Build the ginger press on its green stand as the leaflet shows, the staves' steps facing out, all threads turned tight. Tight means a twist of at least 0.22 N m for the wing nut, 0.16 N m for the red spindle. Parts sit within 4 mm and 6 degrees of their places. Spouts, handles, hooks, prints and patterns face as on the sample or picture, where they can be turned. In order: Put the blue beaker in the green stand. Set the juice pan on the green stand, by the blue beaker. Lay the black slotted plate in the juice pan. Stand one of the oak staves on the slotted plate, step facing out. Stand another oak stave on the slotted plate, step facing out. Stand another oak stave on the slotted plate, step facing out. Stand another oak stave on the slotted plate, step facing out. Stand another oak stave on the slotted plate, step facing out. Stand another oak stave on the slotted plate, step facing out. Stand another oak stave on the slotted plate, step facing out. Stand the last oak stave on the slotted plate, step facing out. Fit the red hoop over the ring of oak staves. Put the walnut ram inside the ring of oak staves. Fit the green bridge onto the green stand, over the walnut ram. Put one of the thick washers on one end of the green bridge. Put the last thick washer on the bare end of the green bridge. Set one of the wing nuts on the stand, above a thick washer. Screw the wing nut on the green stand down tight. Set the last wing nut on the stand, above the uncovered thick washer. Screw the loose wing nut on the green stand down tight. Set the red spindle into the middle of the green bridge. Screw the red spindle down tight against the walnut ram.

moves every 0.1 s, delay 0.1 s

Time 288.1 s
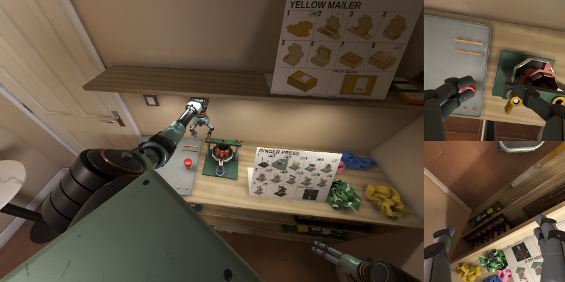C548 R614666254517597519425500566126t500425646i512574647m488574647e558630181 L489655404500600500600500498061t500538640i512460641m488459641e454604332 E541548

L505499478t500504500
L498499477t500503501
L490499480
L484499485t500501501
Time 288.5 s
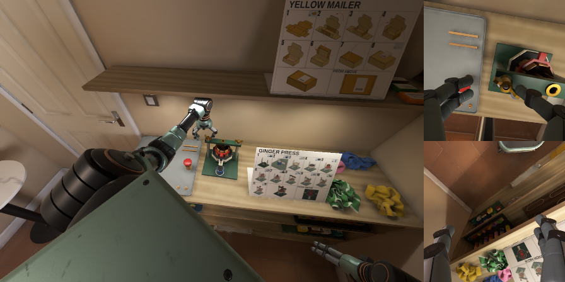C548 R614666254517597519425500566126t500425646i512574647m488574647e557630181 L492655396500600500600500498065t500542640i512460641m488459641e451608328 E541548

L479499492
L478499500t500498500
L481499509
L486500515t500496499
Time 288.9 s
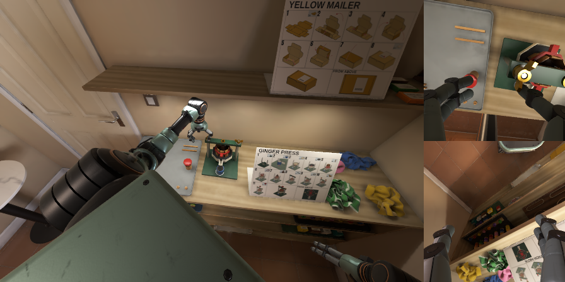C548 R614666254517597519425500566126t500425646i512574647m488574647e558630182 L484655393500600500600500498068t500545641i512460641m488459641e442608327 E541548

L492499519t500495499
L500499520
L509499518t500496499
L516499514t500498500
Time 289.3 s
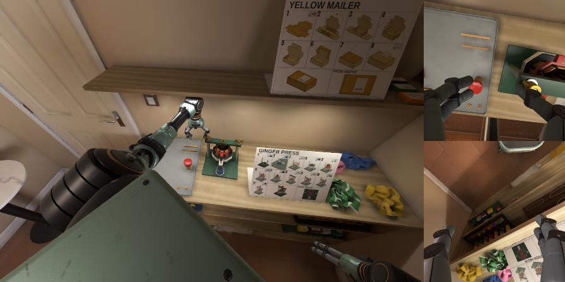C548 R614666254517597519425500566126t500425646i512574647m488574647e558630182 L481655401500600500600500498064t500541640i512460641m488459641e445605330 E541548

L521499506
L522499498t500502501
L519500489t500504501
L515499482t500505501
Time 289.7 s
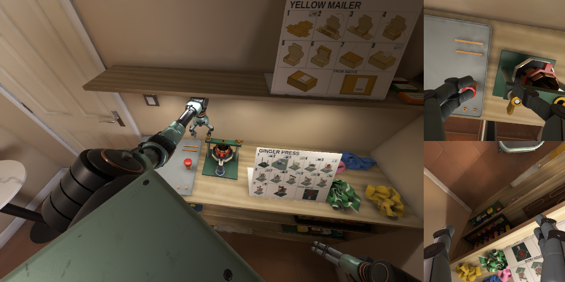C548 R614666254517597519425500566126t500425646i512574647m488574647e558630181 L488655404500600500600500498060t500537640i512460641m488459641e454604332 E541548

L508499478
L500499477t500504500
L491499479t500503500
L485499484
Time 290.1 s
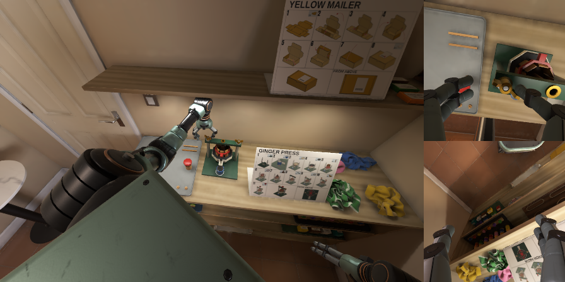C548 R614666254517597519425500566126t500425646i512574647m488574647e557630181 L492655397500600500600500498065t500542640i512460641m488459641e452608328 E541548

L488499491
L496499496t500498500
L508499500
L518499503t500496499
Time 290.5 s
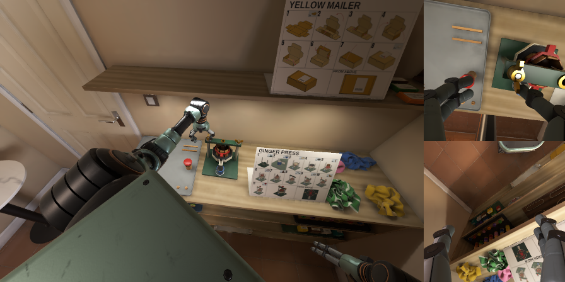C548 R614666254517597519425500566126t500425646i512574647m488574647e558630182 L488656393500600500600500498068t500545641i512460641m488459641e446609326 E541548

L523498510
L522498515
L513498511
hold
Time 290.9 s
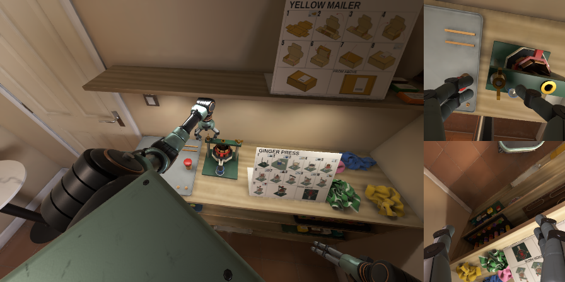C548 R614666254517597519425500566126t500425646i512574647m488574647e558630182 L496655397500600500600500498064t500541640i512460641m488459641e457608329 E541548

hold
hold
hold
L500503499t500498498i500505494m500505494
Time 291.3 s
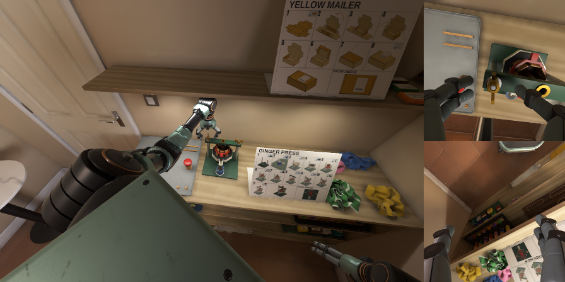C548 R614666254517597519425500566126t500425646i512574647m488574647e558630181 L497655398500600500600500498064t500541640i512460641m488459641e458608329 E541548

L501507500500499500500t500495494i500506493m500506493
L501509500i500505493m500505493
L500507499i500504494m500505494
L499504498t500499498i500504496m500505496
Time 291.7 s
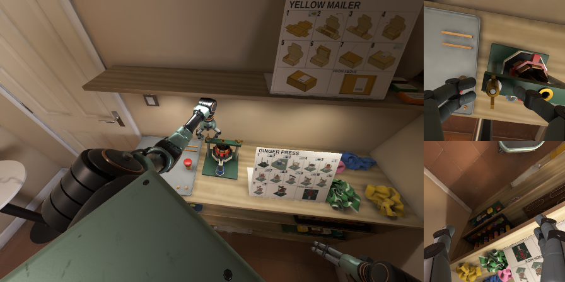C548 R614666254517597519425500566126t500425646i512574647m488574647e557630182 L497658398500600500600500499054t500536635i512466635m488465635e459608329 E541548

Lt500499498i500505498
Lt500498497i500504499m500504499
Lt500497497i500505500m500505500
Lt500496498i500505500m500505500
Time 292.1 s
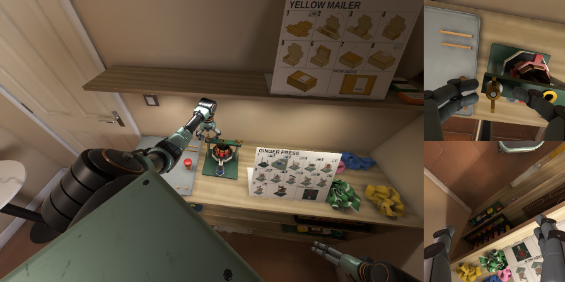C548 R614666254517597519425500566126t500425646i512574647m488574647e558630182 L497659398500600500600500499047t500534632i512470631m488470631e459608329 E541548

Lt500496499i500505500m500505500
L500499499i500505500m500505500
Lt500494500i500505500m500505500
Li500505500m500505500
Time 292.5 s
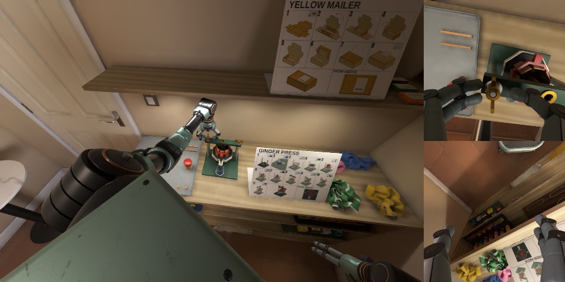C548 R614666254517597519425500566126t500425646i512574647m488574647e558630181 L497659398500600500600500499037t500530630i512476631m488476631e459608329 E541548

Lt500495500i500505500m500505500
Lt500496500i500505500m500505500
Lt500496500i500505500m500505500
Lt500496500i500505500m500505500
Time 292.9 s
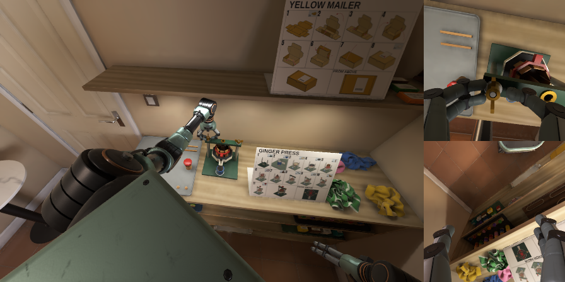C548 R614666254517597519425500566126t500425646i512574647m488574647e558630182 L497659398500600500600500499026t500525630i512482631m488482631e459608329 E541548

Lt500495500i500505500m500505500
Lt500495500i500505500m500505500
Lt500495500i500500499m500501500
Lt500495499i500499499
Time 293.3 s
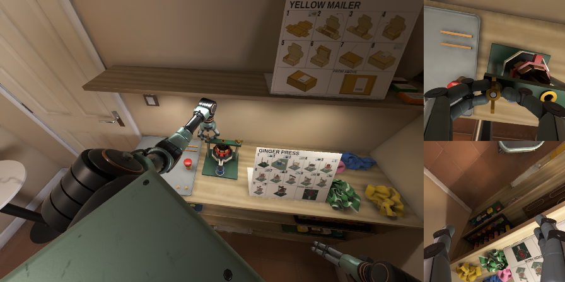C548 R614666254517597519425500566126t500425646i512574647m488574647e558630182 L497659398500600500600500499016t500519630i512486631m488486631e459608329 E541548

Lt500495499
Lt500497498i500505498m500504498
Lt500493495i500510496m500510495
Lt500488492i500515493m500515492
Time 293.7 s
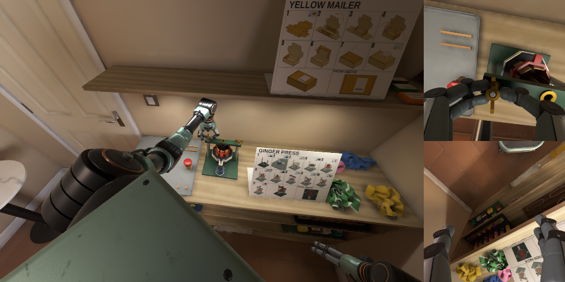C548 R614666254517597519425500566126t500425646i512574647m488574647e558630182 L497659398500600500600500499013t500515630i512485631m488486631e459608329 E541548

Lt500487491m500515492
L501498498500503499500t500486491i500514493
L501498498500518499500t500489494i500511495m500512494
L501499498500535499500t500490494
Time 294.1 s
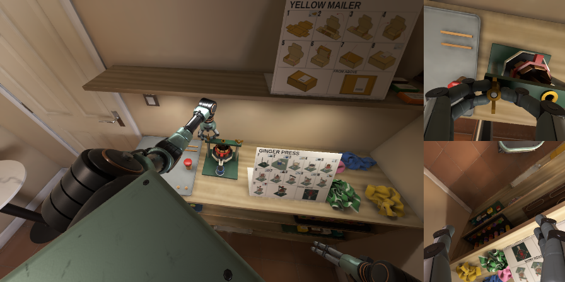C548 R614666254517597519425500566126t500425646i512574647m488574647e558630181 L497659398500600500600500498011t500515629i512487631m488487631e459608329 E541548

L501499498501543500500t500488493i500513494m500512493
L501499498500545500500t500487492i500514493m500513492
L501499498500545500500t500486491i500515492m500514491
L501499498500544499500
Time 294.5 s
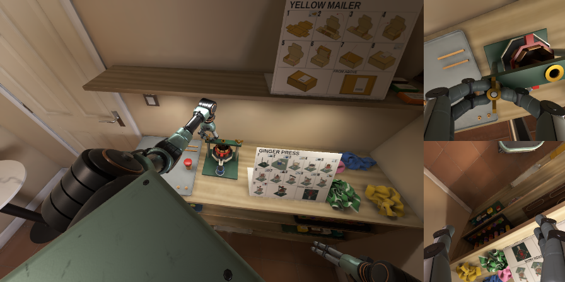C548 R614666254517597519425500566126t500425646i512574647m488574647e558630182 L497659398500600500585501447011t500515629i512487631m488488631e459608329 E541548

L501499497500535499500
L501499497499526500500
L501499497499522500500
L501499497500521500500
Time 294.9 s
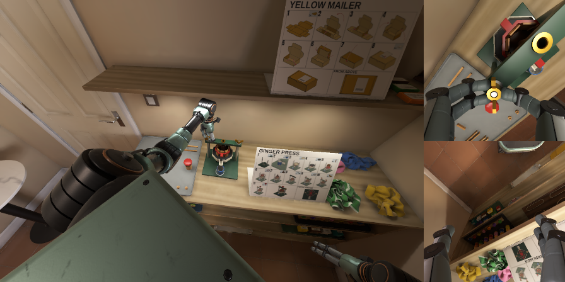C548 R614666254517597519425500566126t500425646i512574647m488574647e558630181 L497659398500600500549500413011t500515629i512487631m488488631e459609328 E541548

L501499497500520499500
L501499497499520500500
L501499497499521500500
L501499497500521500500
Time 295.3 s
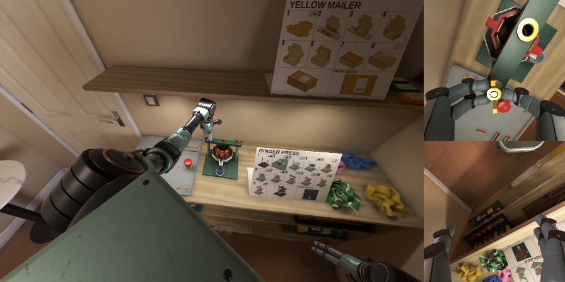C548 R614666254517597519425500566126t500425646i512574647m488574647e558630181 L497659398500600500523500403011t500515629i512487631m488488631e459609328 E541548

L501499497500521500500
L501499497499521500500
L501499497499521500500
L501498496500520500500
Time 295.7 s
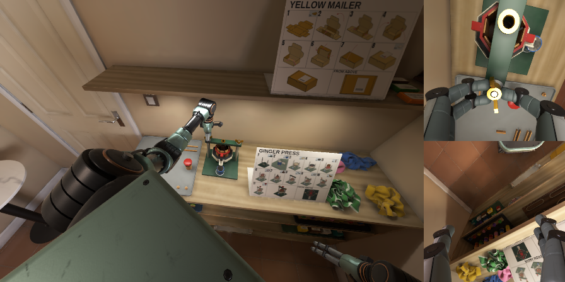C548 R614666254517597519425500566126t500425646i512574647m488574647e558630181 L497660398500600500495500400010t500515629i512487631m488489631e458608328 E541548

L502498496500515500500
L502498496499511500500
L502498496499508500500
L502498496500508500500
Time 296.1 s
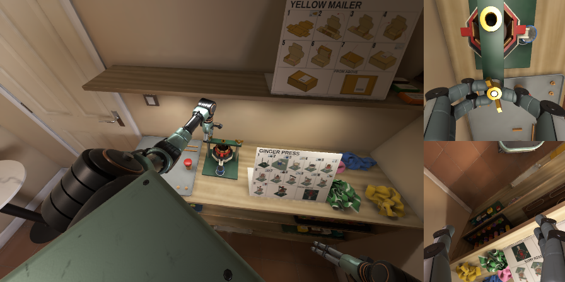C548 R614666254517597519425500566126t500425646i512574647m488574647e558630181 L497660398500600500474500403010t500515629i512486631m488491631e458608328 E541548

L502498496500508500500
L502498496499507500500
L502498496499507500500
L502498496500508500500
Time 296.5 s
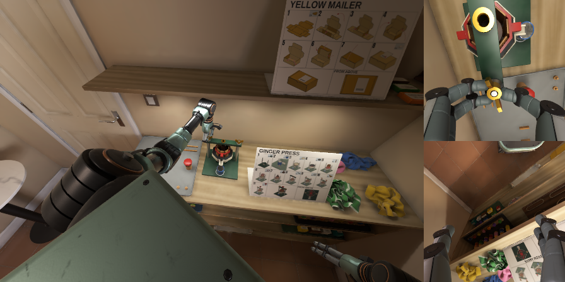C548 R614666254517597519425500566126t500425646i512574647m488574647e558630181 L496660398500600500465500406009t500515629i512486631m488491631e458608328 E541548

L502498496500508500500
L502498496499508500500
L502498496499508500500
L502498496500508500500
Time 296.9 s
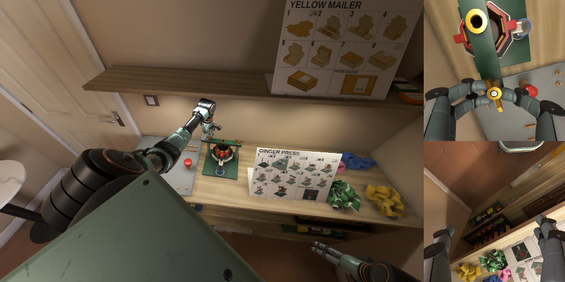C548 R614666254517597519425500566126t500425646i512574647m488574647e558630181 L496660398500600500456500410009t500515629i512486631m488491631e458608328 E541548

L502498496500508501500
L502498495500508501500t500487492i500516491m500510493
L502498496499508500500
L502498496499508500500
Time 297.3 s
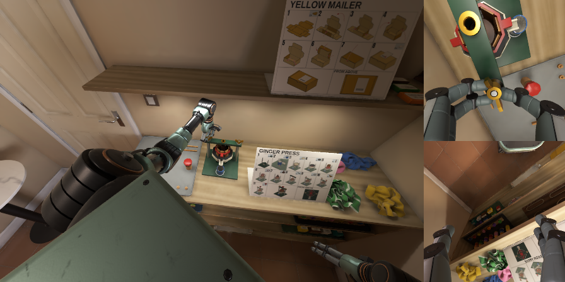C548 R614666254517597519425500566126t500425646i512574647m488574647e558630181 L496660398500600500448500415009t500515629i512486631m488491631e458608328 E541548

L502498495500508500500
L502498495500508500500
L502498495500508500500
L502498495499508500500
